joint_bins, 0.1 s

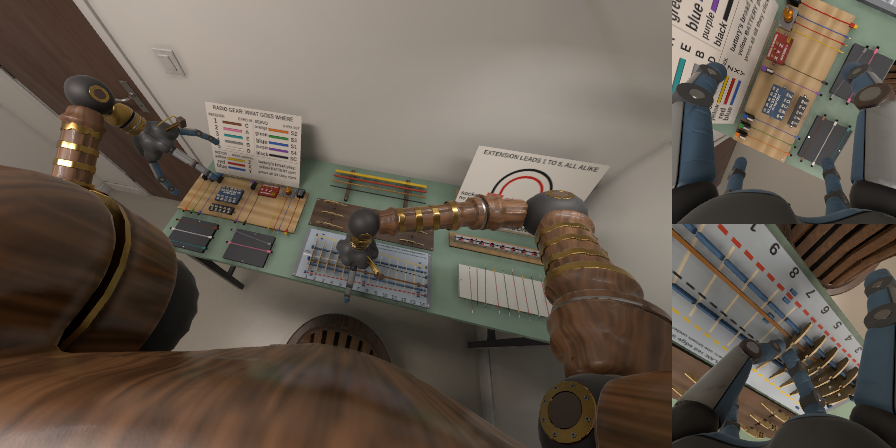R joints 24 70 -115 124 59 -81 15, 392 28 855, -1 1 -100, -2 100 1, 0, tips 0 -10 179, 132 0 168, 0 9 180, -132 0 168. L joints 95 59 -67 103 79 -104 70, 520 633 1063, 21 -27 -94, -37 -91 18, 195, tips 0 110 179, 110 0 179, 0 -110 179, -110 0 179. Torso joints 406. Base. Camera 100 21 1634, 48 13 -87, 25 -97 0

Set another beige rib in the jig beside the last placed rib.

128 128 128 128 128 128 128 1 128 128 128 128 128 128 128 128 128 128 128 128 128 128 128 128 128 128 128 255 128 128 128 128 128 128 128 128 128 128 128 128 128 128 128 128
